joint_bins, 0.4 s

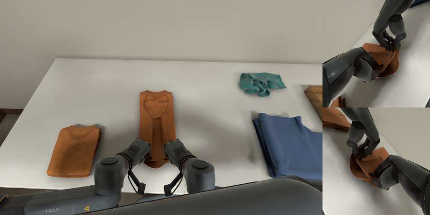R joints -6 54 -72 134 -32 -64 75, 296 -76 873, 9 3 -100, 96 25 9, 0, tips 16 43 121, 24 57 124, 6 58 124, -13 52 120. L joints 20 56 -87 132 -17 -56 71, 313 25 873, 6 -5 -100, -82 57 -8, 0, tips 16 -45 120, 24 -56 124, 6 -58 124, -13 -53 121. Torso joints 753. Base. Head -9 56. Camera 120 -11 1495, 55 -9 -83, -16 -99 0

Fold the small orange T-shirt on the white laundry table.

128 128 128 129 129 127 128 0 128 128 128 128 128 128 128 128 128 128 128 128 129 128 128 129 128 127 128 0 128 127 128 128 129 128 128 129 128 128 129 128 128 128 128 128 128 128
